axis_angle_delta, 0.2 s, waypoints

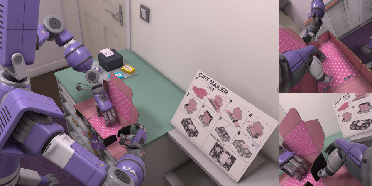R 476 -106 836, 3 91 -42, 99 3 14, 68, tips 16 4 124, 21 87 126, 4 87 125, -12 88 122. L 421 52 817, -4 0 -100, -5 100 0, 64, tips 15 -10 124, 21 -91 126, 4 -87 124, -13 -92 121. Base. Camera -14 -875 1817, 45 63 -64, 82 -57 1

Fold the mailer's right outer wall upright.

right position: 0.1 0.1 -0.1; rotation: -0.13 0.83 -0.55 0.5; gripper: 6.5; thumb: -0.1 0.4 0.0; index: 0.0 -0.2 0.0; middle: 0.0 -0.2 0.0; ring: 0.0 -0.2 0.0
left position: -0.2 0.3 -1.4; rotation: -0.38 0.92 0.08 0.7; gripper: 7.3; thumb: -0.1 0.7 0.0; index: 0.0 0.0 0.0; middle: -0.1 -0.4 0.1; ring: 0.0 0.0 0.0
